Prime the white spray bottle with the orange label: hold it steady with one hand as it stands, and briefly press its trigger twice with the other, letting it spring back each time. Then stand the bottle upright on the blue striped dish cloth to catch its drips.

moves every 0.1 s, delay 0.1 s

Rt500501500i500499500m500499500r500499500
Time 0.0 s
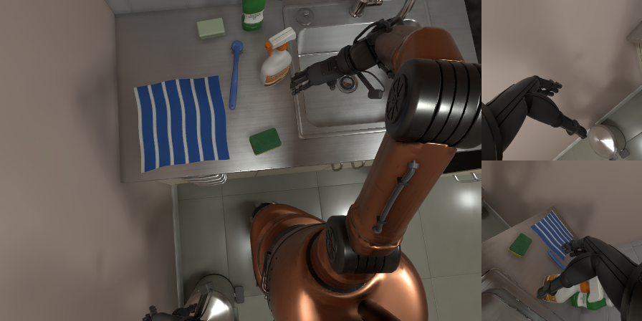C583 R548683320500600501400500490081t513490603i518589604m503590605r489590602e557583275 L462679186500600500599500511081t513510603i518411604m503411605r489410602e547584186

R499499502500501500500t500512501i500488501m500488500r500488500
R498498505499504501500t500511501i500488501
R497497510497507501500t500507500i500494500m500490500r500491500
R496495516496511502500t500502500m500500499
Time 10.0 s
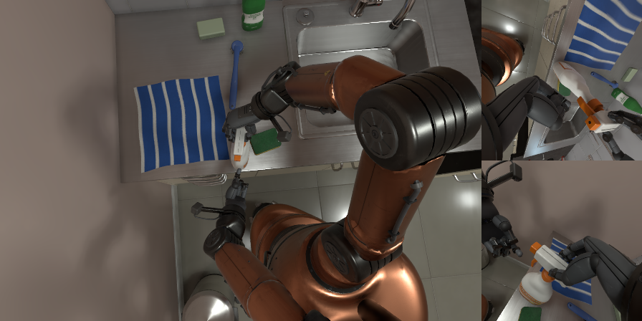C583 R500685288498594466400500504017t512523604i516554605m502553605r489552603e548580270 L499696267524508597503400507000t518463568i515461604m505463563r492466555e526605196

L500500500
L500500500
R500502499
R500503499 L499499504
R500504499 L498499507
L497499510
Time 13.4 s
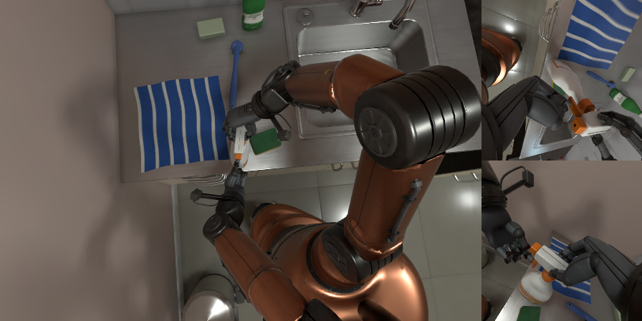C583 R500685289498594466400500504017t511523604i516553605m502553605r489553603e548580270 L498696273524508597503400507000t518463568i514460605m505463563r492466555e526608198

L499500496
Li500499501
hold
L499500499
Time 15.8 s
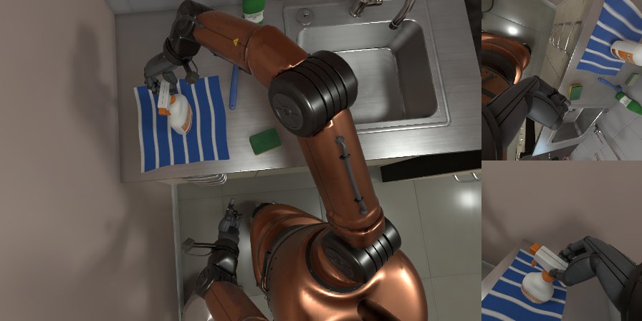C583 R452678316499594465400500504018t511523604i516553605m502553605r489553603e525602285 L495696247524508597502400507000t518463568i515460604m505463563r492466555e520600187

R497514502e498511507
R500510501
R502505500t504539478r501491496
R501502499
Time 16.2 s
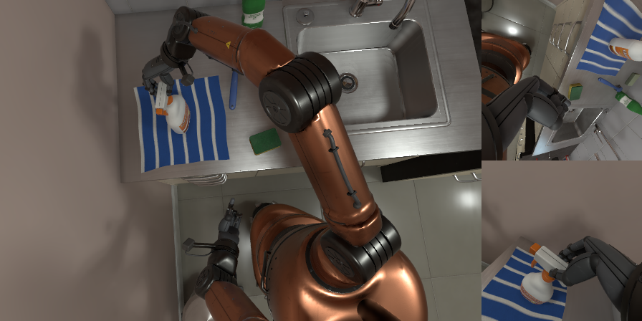C583 R449685318499594465400500504018t511523604i516553605m502553605r489553603e523608288 L495696247524508597502400507000t518463568i515460604m505463563r492466555e520600187

R501502499 L500500499
hold
hold
Rt504539480m501489496r501493497
R501504499t501520493i501489496m501495498r500496499
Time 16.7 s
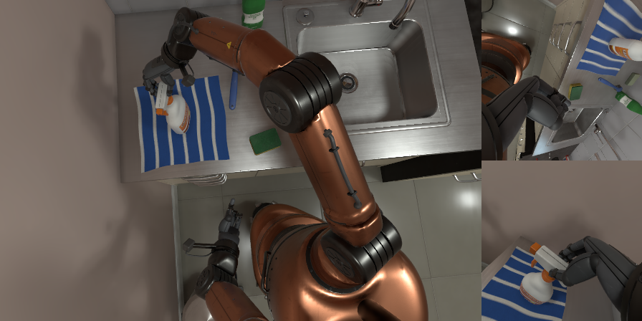C583 R449685318498594466400500504018t511523604i516553605m502553605r489552602e523608288 L495696246524508597502400507000t518463568i515460604m505463563r492466555e520600187

R501505499t500499500i500501500m500501500r500501500
Rt500498500i500502500m500502500r500502500
Rt499496500i499504500m500504500r500504500
Rt500490500i500512500m500512500r500512500
Rt501478500i500524500m500521500r501519500
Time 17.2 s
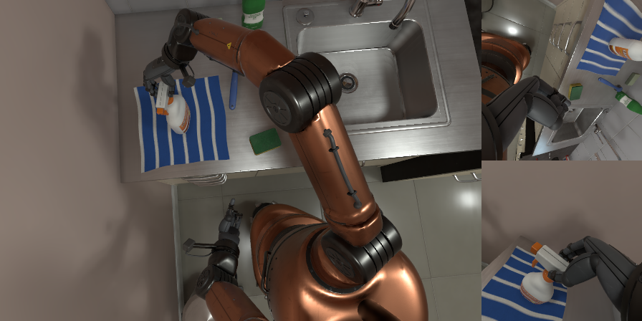C583 R450686318499594466400500504023t512520604i516556605m502556605r488555602e523608288 L495696246524508597502400507000t518463568i515460604m505463563r492466555e520600187

Rt501479500i501522500m501520500r501523500
R500498500t501487500m501515500
R500494501i501504500
R500489503i501501500
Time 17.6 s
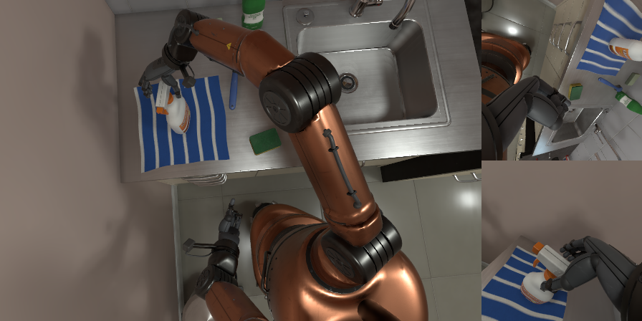C583 R450686318499594466400500504068t512498605i516580605m503578606r489579603e523608288 L495696246524508597502400507000t518463568i515460604m505463563r492466555e520600187

R501481506
R503475506
R509471501
R515471493
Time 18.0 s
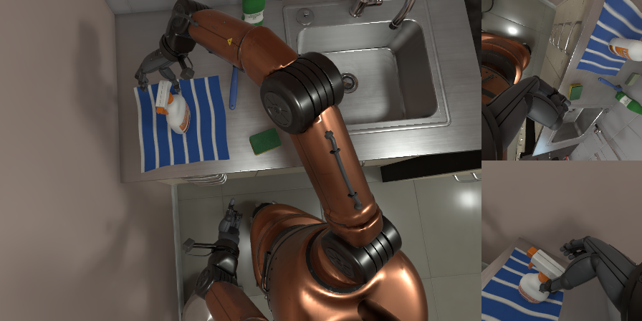C583 R450679320499594466400500504071t513497605i517581605m503581606r489581602e523606287 L495696246524508597502400507000t518463568i515460604m505463563r492466555e520600187

R522471482
R528474474
R530477471
R528481473
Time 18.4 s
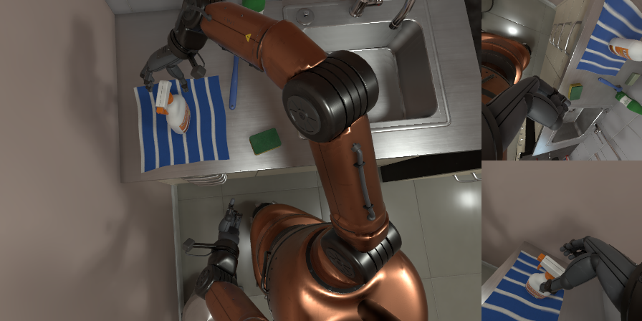C583 R457668315498594466400500504071t513498605i517581605m503581606r489581602e531593280 L495696246524508597502400507000t518463568i515460604m505463563r492466555e520600187

R521486480
R513491487
R506495494
hold
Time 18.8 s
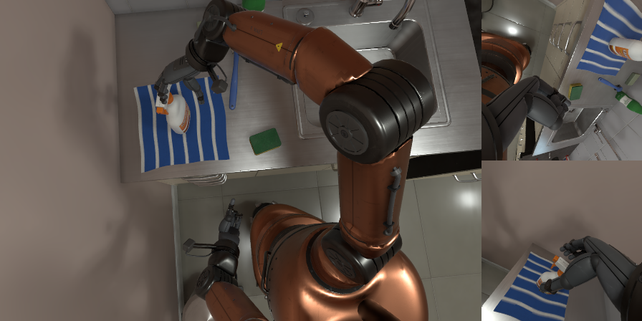C583 R468661305498594466400500504071t513498605i517581605m503581606r489581602e540584273 L495696246524508597502400507000t518463568i515460604m505463563r492466555e520600187

R501500500
hold
hold
hold
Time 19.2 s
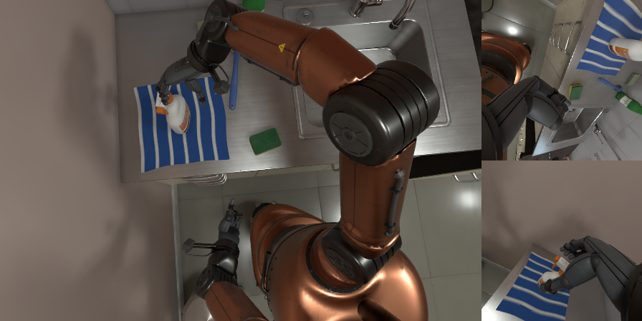C583 R469661304499594466400500504071t513498605i517581605m503581606r489581602e540584272 L495696246524508597502400507000t518463568i515460604m505463563r492466555e520600187

hold
hold
hold
hold
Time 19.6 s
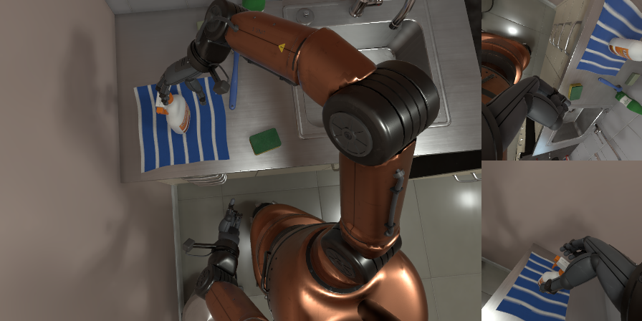C583 R469661304499594466400500504071t513498605i517581605m503581606r489581602e540584272 L495696246524508597502400507000t518463568i515460604m505463563r492466555e520600187

done
